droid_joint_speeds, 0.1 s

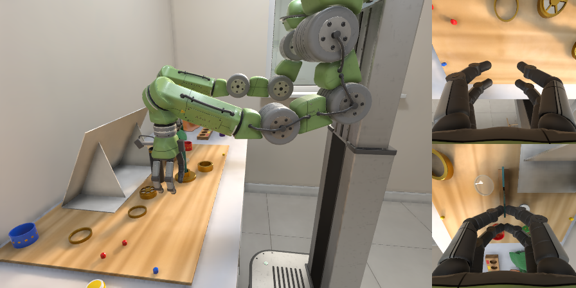R joints -3 18 64 23 48 -131 50, 610 -170 942, 0 0 -100, 100 0 0, 0, tips 18 -5 146, 18 9 146, -18 6 145, -18 -6 145. L joints 10 -24 84 51 122 145 -159, 468 265 925, 0 0 -100, -2 -100 0, 43, tips 19 30 146, 18 -30 147, -18 -30 147, -18 30 146. Torso joints 719. Base. Camera 241 830 1260, 15 -93 -34, -99 -15 -2

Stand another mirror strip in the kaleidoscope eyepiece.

[0.00, 0.04, 0.14, -0.10, 0.09, -0.14, 0.09, 1.00, 0.000, 0.000, 0.000, 0.000, 0.000, 0.000, 0.000, 0.000, 0.000, 0.000, 0.000, 0.000, 0.00, 0.00, 0.00, 0.00, 0.00, 0.00, 0.00, 0.65, 0.000, 0.000, 0.000, 0.000, 0.000, 0.000, 0.000, 0.000, 0.000, 0.000, 0.000, 0.000, 0.000, 0.000, 0.000, 0.00]
